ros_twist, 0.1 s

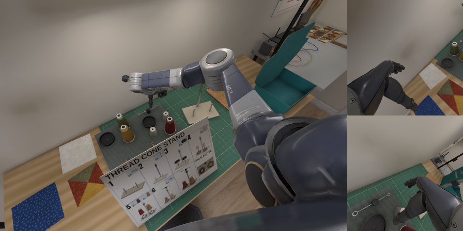R 631 -152 139, -1 0 -100, 62 -78 0, 96, tips 15 -8 124, 24 102 126, 6 102 125, -10 40 66, -21 39 60. L 443 381 370, 0 0 -100, -100 0 0, 96, tips 15 12 123, 21 -106 124, 4 -106 125, -13 -107 122, -28 -104 102. Base. Head -23 54. Camera 102 -27 736, 54 -23 -81, -39 -92 0

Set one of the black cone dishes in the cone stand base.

right_twist: {linear: {x: -0.078, y: 0.152, z: -0.163}, angular: {x: -0.02, y: 0.03, z: 0.22}}
right_gripper: {position: 0.095}
right_thumb: {thumb_x: 0.000, thumb_y: 0.000, thumb_z: 0.000}
right_index: {index_x: 0.000, index_y: 0.000, index_z: 0.000}
right_middle: {middle_x: 0.000, middle_y: 0.000, middle_z: 0.000}
right_ring: {ring_x: 0.000, ring_y: 0.000, ring_z: 0.000}
right_little: {little_x: 0.000, little_y: 0.000, little_z: 0.000}
left_twist: {linear: {x: 0.000, y: 0.000, z: 0.000}, angular: {x: 0.00, y: 0.00, z: 0.00}}
left_gripper: {position: 0.096}
left_thumb: {thumb_x: 0.000, thumb_y: 0.000, thumb_z: 0.000}
left_index: {index_x: 0.000, index_y: 0.000, index_z: 0.000}
left_middle: {middle_x: 0.000, middle_y: 0.000, middle_z: 0.000}
left_ring: {ring_x: 0.000, ring_y: 0.000, ring_z: 0.000}
left_little: {little_x: 0.000, little_y: 0.000, little_z: 0.000}
cmd_vel: {linear: {x: 0.000, y: 0.000}, angular: {z: 0.00}}
head: {pan: 0.00, tilt: 0.00}
